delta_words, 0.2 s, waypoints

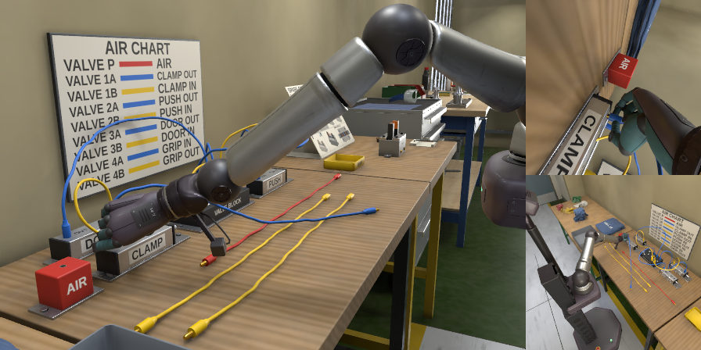R -279 308 784, -67 44 60, -63 9 -77, 0, tips 13 37 104, 18 59 108, 7 45 63, -10 43 55, -22 42 51. Base. Camera 366, 0 24 97, 100 2 0

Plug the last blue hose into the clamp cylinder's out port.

R right 2 down 6 away 2 tipaway 1 tipright 1 close 1t508522486i506474481m500500500r500500500l500500500 B500500500
